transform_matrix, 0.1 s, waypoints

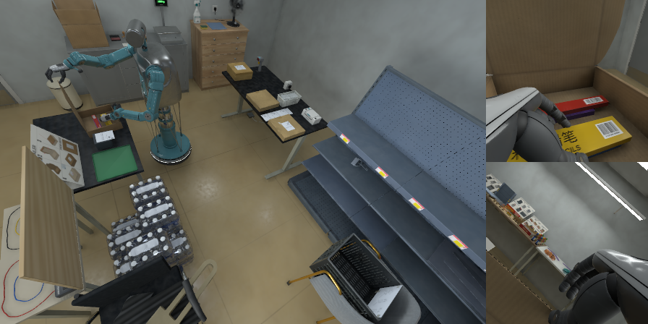R 677 -54 1148, 49 7 -87, 86 13 49, 28, tips 15 25 124, 21 68 125, 4 68 125. L 496 -5 780, 10 -66 -74, -99 -15 0, 26, tips 16 -18 124, 15 -74 125, 7 -44 63. Base. Camera 312 1677 2104, -42 -46 -78, -85 50 16
right matrix: -0.146 0.861 0.487 0.677 0.989 0.127 0.072 -0.054 0.000 0.493 -0.870 1.148; gripper: 0.028; thumb: 0.015 0.025 0.124; index: 0.021 0.068 0.125; middle: 0.004 0.068 0.125
left matrix: 0.111 -0.989 0.100 0.496 -0.736 -0.149 -0.661 -0.005 0.668 0.000 -0.744 0.780; gripper: 0.026; thumb: 0.016 -0.018 0.124; index: 0.015 -0.074 0.125; middle: 0.007 -0.044 0.063
base: 0.000 0.000 0.000

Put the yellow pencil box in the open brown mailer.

right matrix: -0.149 0.859 0.490 0.676 0.989 0.124 0.083 -0.053 0.011 0.497 -0.868 1.106; gripper: 0.017; thumb: 0.015 0.031 0.124; index: 0.021 0.062 0.125; middle: 0.004 0.062 0.125
left matrix: 0.110 -0.989 0.099 0.496 -0.736 -0.149 -0.661 -0.005 0.668 0.000 -0.744 0.775; gripper: 0.011; thumb: 0.015 -0.027 0.123; index: 0.016 -0.065 0.124
